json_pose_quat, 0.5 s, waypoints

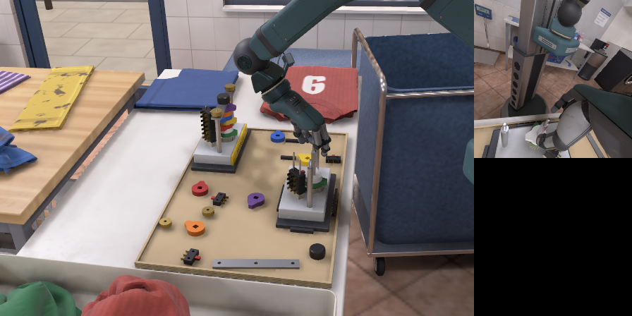R 288 -367 162, -28 -12 -95, -21 97 -6, 32, tips 15 15 124, 15 79 126, 6 43 74. Base. Camera 932 547 805, -38 -77 -52, -88 48 -5
{"arm": {"position": [0.288, -0.367, 0.162], "rotation": [0.147, 0.102, -0.983, 0.047], "gripper": 0.032, "thumb": [0.015, 0.015, 0.124], "index": [0.015, 0.079, 0.126], "middle": [0.006, 0.043, 0.074]}, "base": [0.000, 0.000, 0.000]}

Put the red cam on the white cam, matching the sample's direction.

{"arm": {"position": [0.362, -0.431, 0.181], "rotation": [0.217, -0.326, -0.889, 0.236], "thumb": [0.015, 0.014, 0.124]}}
